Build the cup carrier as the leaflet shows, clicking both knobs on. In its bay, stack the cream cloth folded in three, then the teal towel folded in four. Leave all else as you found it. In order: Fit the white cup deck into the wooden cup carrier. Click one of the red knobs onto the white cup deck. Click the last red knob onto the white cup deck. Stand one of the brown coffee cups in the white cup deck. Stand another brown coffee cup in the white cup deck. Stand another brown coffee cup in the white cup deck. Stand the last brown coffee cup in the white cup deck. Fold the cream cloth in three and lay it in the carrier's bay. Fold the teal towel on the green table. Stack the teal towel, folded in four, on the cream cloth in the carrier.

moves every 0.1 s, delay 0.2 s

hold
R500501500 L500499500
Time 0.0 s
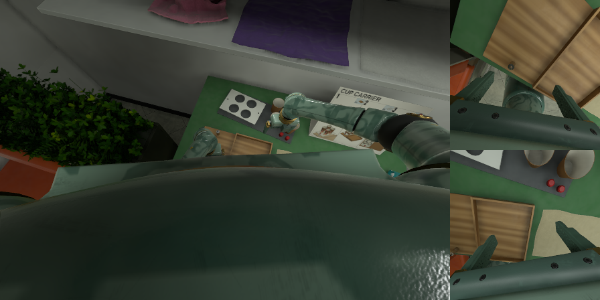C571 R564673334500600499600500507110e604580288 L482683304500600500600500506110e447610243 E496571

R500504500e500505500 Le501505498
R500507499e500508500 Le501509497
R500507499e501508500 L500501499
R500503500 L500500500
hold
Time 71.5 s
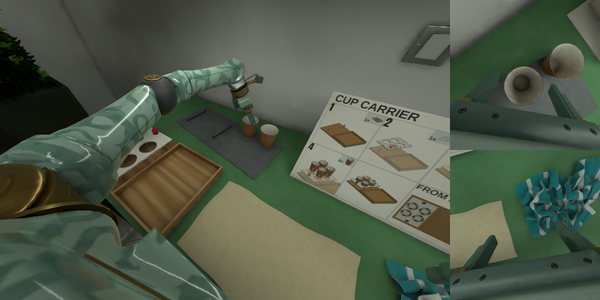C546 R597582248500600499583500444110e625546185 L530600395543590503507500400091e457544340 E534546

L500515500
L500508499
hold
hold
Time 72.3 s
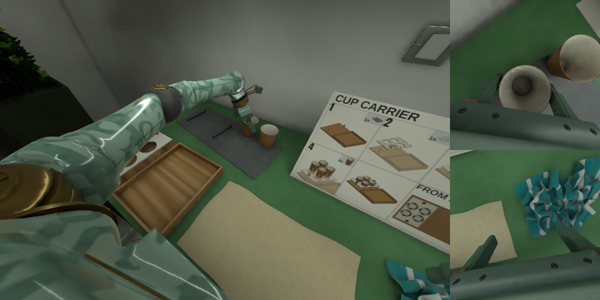C546 R597582248500600499583500444110e625546185 L531608395543590504507501400081e459549339 E534546

hold
L499499499500500500497
hold
L499499500500499500497
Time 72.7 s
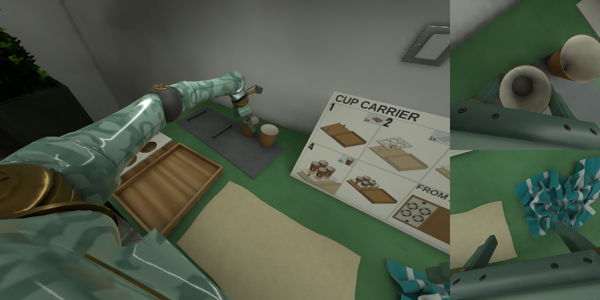C546 R597582248500600499583500444110e625546185 L531608395543590503507501400075e460549339 E534546

L500499500
hold
L500499499500501500497
hold
hold
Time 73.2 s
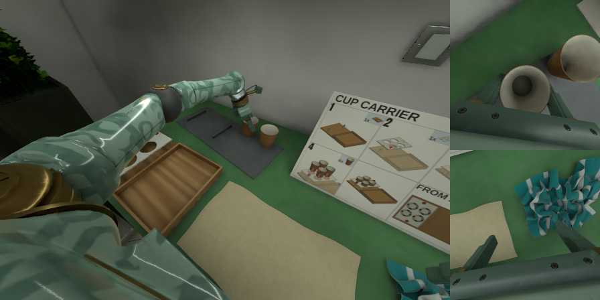C546 R597582248500600499583500444110e625546185 L531608395543590504508500400072e459549339 E534546

L500493500
L499485499500500500497
L494474497e485484503
L485468493500499500500e472480505
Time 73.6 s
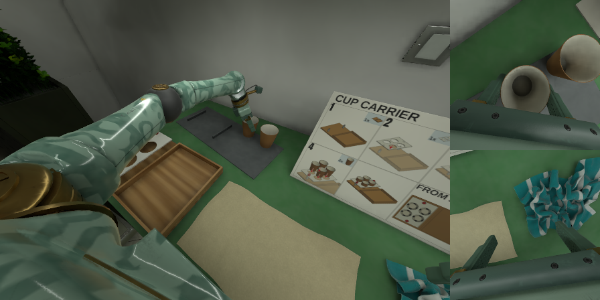C546 R597582248500600499583500444110e625546185 L531608395543590503507500400070e460549339 E534546

L470466488e454480503
L457470481e439483498
L446477476499499500500e431486492
L441484474499499500500
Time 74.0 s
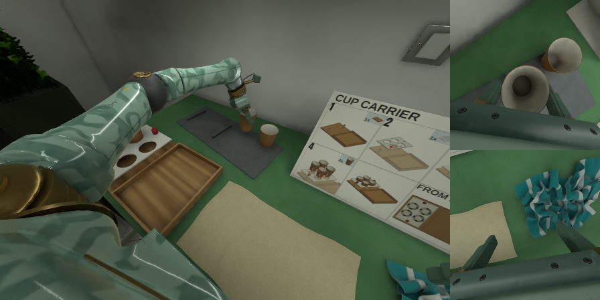C546 R597582248500600499583500444110e625546184 L525596392543590504508501400069e448541341 E534546

L438491473499499500500
L436496472499499500500
L436499471499499500500
L436499472499499500500
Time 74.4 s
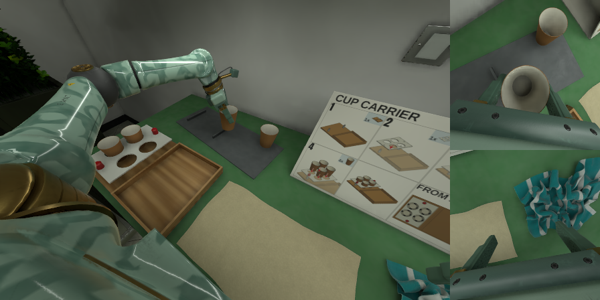C546 R597582248499600499583500444110e625546185 L502588382543590505510501400069e420537336 E534546

L436500472499499500500
L436500472500498501500
L436500471
L435500471499499500500
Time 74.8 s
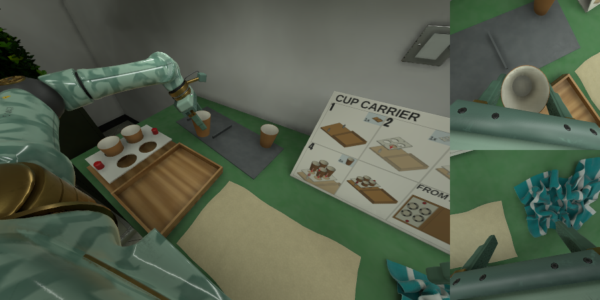C546 R597582248499600499583500444110e625546185 L476588371543590506512501401069e396539321 E534546

L435500472499499500500e465506447
L436500472
L437501472499499500500
L436503472499498501500
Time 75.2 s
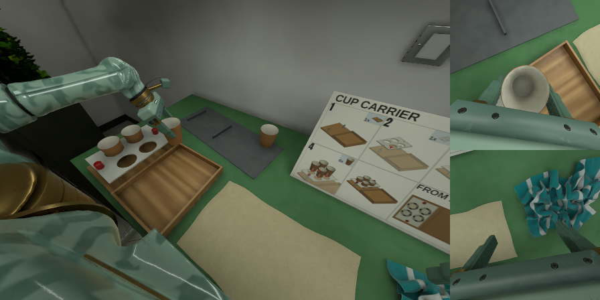C546 R597582248500600499583500444110e625546185 L449588359543590507514501401069e379540300 E534546

L438503473e487507449
L443504475500499501500
L456504481
L471502487
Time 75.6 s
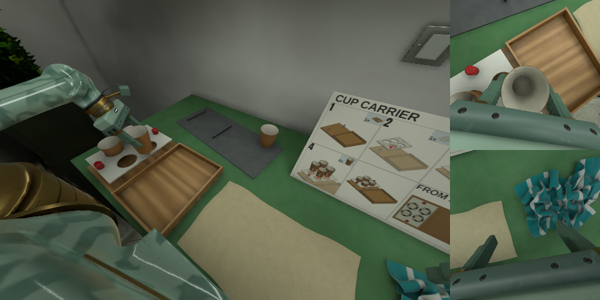C546 R597582248500600499583500444110e625546185 L424589348543590508516501401069e371543278 E534546

L485501493
hold
hold
hold
